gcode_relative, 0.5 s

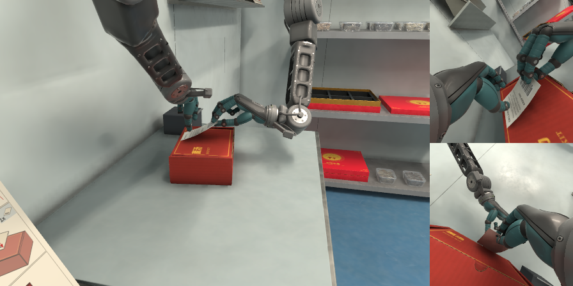R 152 -40 984, 86 21 -46, 45 10 89, 0, tips 14 41 124, 23 53 125, 6 52 125, -10 43 56. L 228 -38 977, 6 -34 -94, -15 93 -34, 36, tips 15 -22 124, 24 -72 125, 6 -72 125, -10 -40 66. Base. Camera -63 823 1254, 23 -91 -35, -97 -25 0

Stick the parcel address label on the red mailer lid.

T1 G91 G1 X-2.3 Y-0.9 Z-4.3
T1 M100 (thumb) -1.7 -0.4 0.2
T2 G91 G1 X0.2 Y-7.2 Z-22.2
